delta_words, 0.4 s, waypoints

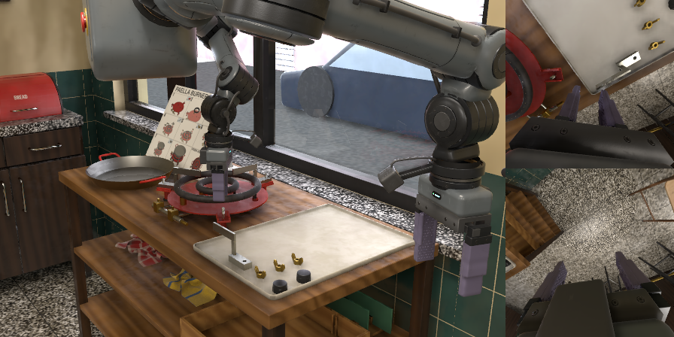R 260 367 717, 0 100 0, 30 0 -95, 94. L -83 489 1363, 0 100 0, -11 0 -99, 36. Base. Camera 1484, 0 30 95, 100 1 0

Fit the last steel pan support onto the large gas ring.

R up 1 tipaway 0 L right 35 down 5 near 80 cw 39 B500500500
